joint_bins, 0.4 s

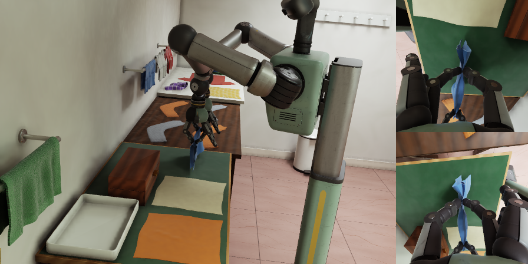R joints 112 30 -119 116 -66 9 -22, 463 -132 139, 1 1 -100, -96 -28 -1, 0, tips 0 -9 146, 23 77 145, 0 8 148, -23 88 141. L joints 112 13 -116 115 -62 11 27, 424 26 138, 0 0 -100, 96 28 0, 0, tips 0 10 144, 23 -87 141, 0 -7 145, -23 -78 145. Torso joints 739. Base. Camera -126 1535 733, 32 -89 -33, -93 -36 8

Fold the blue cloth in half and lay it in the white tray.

137 131 135 131 121 139 129 0 128 128 128 128 128 128 128 128 128 128 128 128 137 131 136 131 122 139 129 0 128 128 128 128 128 128 128 128 128 128 128 128 128 128 128 128
